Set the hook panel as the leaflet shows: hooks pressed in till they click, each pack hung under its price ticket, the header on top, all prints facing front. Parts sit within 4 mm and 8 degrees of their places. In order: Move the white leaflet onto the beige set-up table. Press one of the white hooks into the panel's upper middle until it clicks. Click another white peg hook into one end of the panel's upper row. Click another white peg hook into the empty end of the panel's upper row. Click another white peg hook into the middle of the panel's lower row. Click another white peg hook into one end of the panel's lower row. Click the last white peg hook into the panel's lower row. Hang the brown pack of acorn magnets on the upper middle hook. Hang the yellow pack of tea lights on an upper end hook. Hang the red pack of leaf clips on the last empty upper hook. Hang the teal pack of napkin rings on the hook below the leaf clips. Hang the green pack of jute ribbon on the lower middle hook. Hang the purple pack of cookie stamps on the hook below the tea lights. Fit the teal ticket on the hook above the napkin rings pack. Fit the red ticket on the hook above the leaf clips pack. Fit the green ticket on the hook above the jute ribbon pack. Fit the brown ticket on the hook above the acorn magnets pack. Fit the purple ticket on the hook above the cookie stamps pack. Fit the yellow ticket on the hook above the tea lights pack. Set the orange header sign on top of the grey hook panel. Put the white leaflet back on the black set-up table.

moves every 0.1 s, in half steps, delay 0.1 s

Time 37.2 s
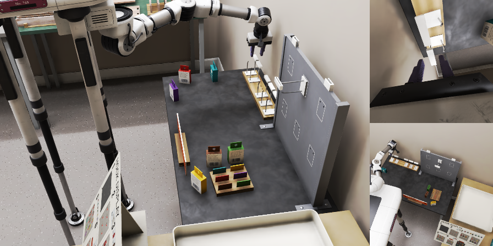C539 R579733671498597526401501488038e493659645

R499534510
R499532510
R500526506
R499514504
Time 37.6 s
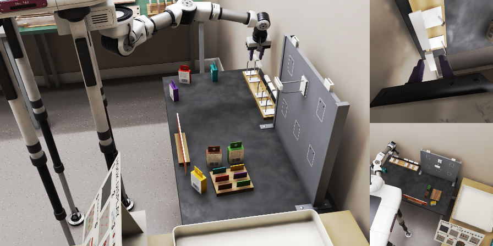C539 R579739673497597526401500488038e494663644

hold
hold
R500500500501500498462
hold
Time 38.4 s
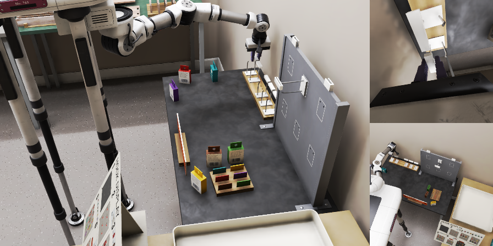C539 R579740673498597526401501489015e493663645

hold
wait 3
R500488500
R500474500
R497458497
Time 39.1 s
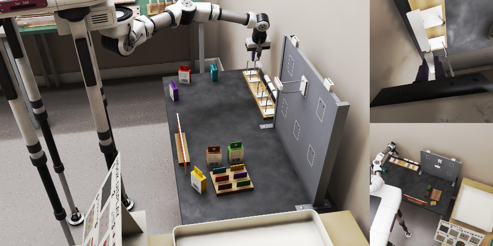C539 R579738673498597526401501489015e493661645

R489450494
R468442483497504501500
R446436472494508498500
R429432461494510498500
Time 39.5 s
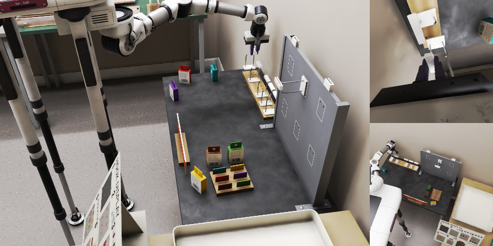C539 R573727670500597525400502491015e485653651

R422430457492510497500e412446549
R420428454492510499500
R420428456492510499500
R420426456494510500500
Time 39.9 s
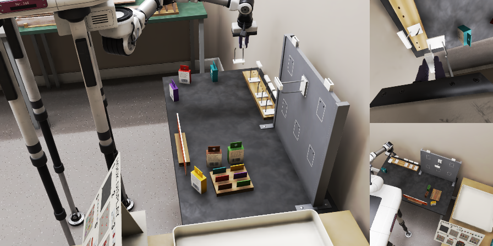C539 R558712661504598521400504499015e467641659

R420428456494510498500
R420428454492510497500
R420428454492510499500e418464511
R422426455492510499500e422490514
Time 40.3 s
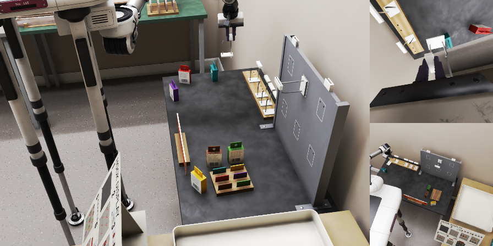C539 R542697652507598517400506506015e450632662

R422426455494512498500e422498512
R423426453494512498500
R426424450494510498500
R432424446493510496500
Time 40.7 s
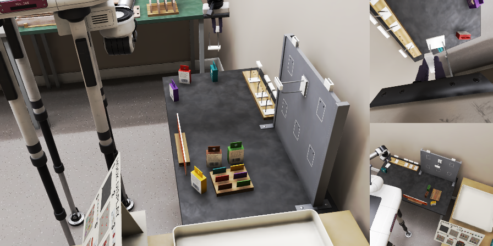C539 R526682643510599513401508513015e434629663

R435424441494512494500
R444422435494512492500
R454422428494510492500
R477426418496510488500e501506503
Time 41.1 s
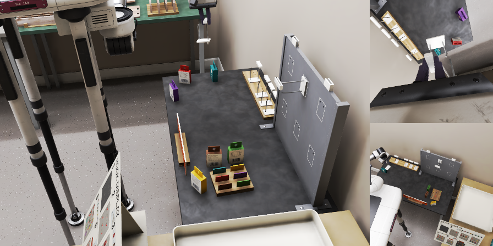C539 R514667630516598509403514520015e423624661

R498434411497508484500e528506505
R530450409497506482500e555492499
R559464412500502481500e585492497
R582482418503500480500e606498493
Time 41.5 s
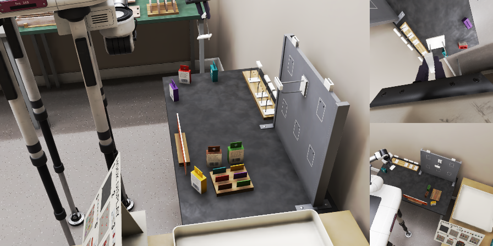C539 R519656612528596508406525524015e434624661

R594494426503498478500e617512490
R597502429504496476500e609508484
R595508428503496472500e610520480
R589512424503492467500e595512475
